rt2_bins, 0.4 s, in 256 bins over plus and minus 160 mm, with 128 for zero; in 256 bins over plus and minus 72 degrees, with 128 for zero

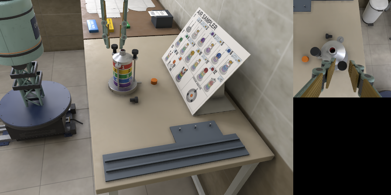R 525 -541 191, -6 -32 -95, -98 17 0, 38. Base. Camera 430 -1359 632, 22 72 -66, 97 -23 7

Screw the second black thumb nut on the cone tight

0 128 126 128 149 125 128 200 128 128 128
